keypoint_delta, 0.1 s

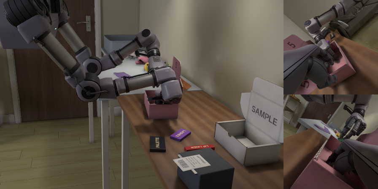R 89 494 1246, -4 93 37, -13 -37 92, 0, tips 15 49 121, 21 54 126, 5 49 123, -12 43 56, -28 40 51. L 72 411 1365, 7 99 -12, -14 13 98, 30, tips 15 -27 123, 23 -72 125, 5 -73 124, -12 -42 60, -27 -39 54. Base. Camera 508, 1 32 95, 100 -3 0

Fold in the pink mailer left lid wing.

R497511498498501497499502497t503521488i498480490m500487493r500499500l500499500 L514479541496503496497496481t500506501i500498500m500498501r500501505l500501504 B500500500
